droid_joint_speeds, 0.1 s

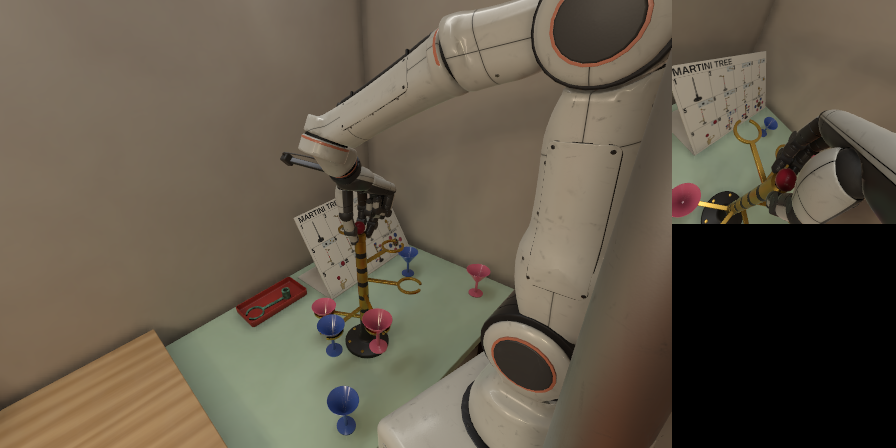R joints -12 -5 123 -59 70 78, 516 -18 363, 0 4 -100, 43 -90 -4, 23, tips 22 44 177, 34 89 177, 8 88 178, -15 61 79, -31 60 72. Torso joints 576. Base. Camera -106 367 790, 78 -41 -48, -51 -86 -9

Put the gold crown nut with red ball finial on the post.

[-0.01, 0.69, -0.78, -0.10, 1.48, 0.81, 0.94, 0.000, 0.000, 0.000, 0.000, 0.000, 0.000, 0.000, 0.000, 0.000, 0.000, 0.000, 0.000, 0.000, 0.000, 0.000, 0.000, 0.000, 0.000, 0.00]
